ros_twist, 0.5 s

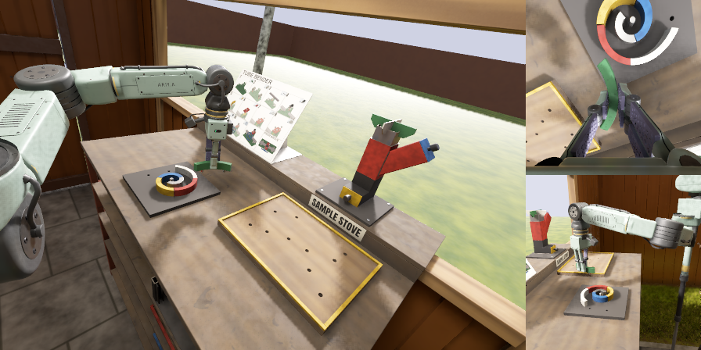R 739 49 117, 0 0 -100, 69 72 0, 14. Base. Camera 191 -364 494, 79 34 -50, 48 -86 17

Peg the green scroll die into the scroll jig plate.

twist: {linear: {x: -0.054, y: 0.246, z: -0.004}, angular: {x: 0.00, y: 0.00, z: 0.47}}
gripper: {position: 0.000}
cmd_vel: {linear: {x: 0.000, y: 0.000}, angular: {z: 0.000}}
